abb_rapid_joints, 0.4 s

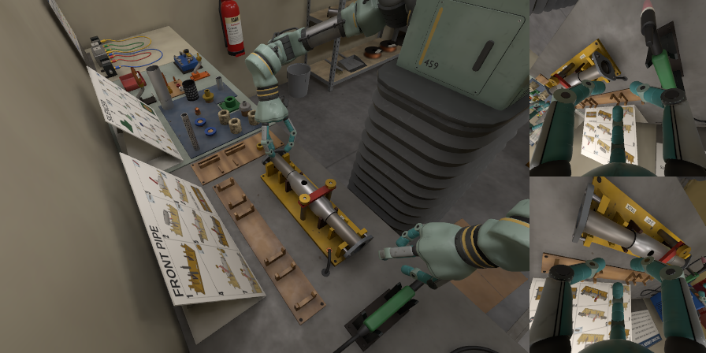R joints 46 51 -44 116 111 -105 -5, 467 -214 152, 12 39 -91, -2 92 39, 42, tips 0 -29 146, 25 15 146, -25 15 146. L joints 80 62 -89 117 112 -72 -18, 454 207 173, 10 -41 -90, 4 91 -41, 42, tips 0 29 147, 25 -14 147, -25 -14 147. Torso joints 485. Base. Camera 764 255 687, -30 -57 -76, -84 53 -7
T_ROB_R: MoveAbsJ [46.4,50.6,-43.7,115.7,111.0,-104.7,-5.1], vmax, fine, tool0;
T_ROB_R: g_MoveTo 42.0;
T_ROB_R: Set_thumb [0.0,-29.1,146.5];
T_ROB_R: Set_index [24.8,14.8,146.2];
T_ROB_R: Set_middle [-25.1,14.7,146.3];
T_ROB_L: MoveAbsJ [80.1,62.0,-88.7,117.3,112.3,-72.4,-18.4], vmax, fine, tool0;
T_ROB_L: g_MoveTo 41.7;
T_ROB_L: Set_thumb [0.0,28.7,146.7];
T_ROB_L: Set_index [25.1,-14.5,146.6];
T_ROB_L: Set_middle [-25.2,-14.3,146.6];
Set_torso [485.0];
Set_base [0.0,0.0,0.0];

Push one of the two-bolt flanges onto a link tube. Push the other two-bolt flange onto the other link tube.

T_ROB_R: MoveAbsJ [33.1,58.7,-34.7,103.0,119.4,-98.8,-30.9], vmax, fine, tool0;
T_ROB_R: g_MoveTo 41.9;
T_ROB_R: Set_thumb [0.0,-28.9,146.5];
T_ROB_R: Set_index [24.3,14.8,146.2];
T_ROB_R: Set_middle [-24.6,14.8,146.0];
T_ROB_L: MoveAbsJ [70.0,54.9,-89.6,110.8,108.5,-63.9,-23.1], vmax, fine, tool0;
T_ROB_L: g_MoveTo 41.9;
T_ROB_L: Set_thumb [0.0,28.6,146.4];
T_ROB_L: Set_index [25.3,-14.7,146.7];
T_ROB_L: Set_middle [-24.7,-14.7,146.7];
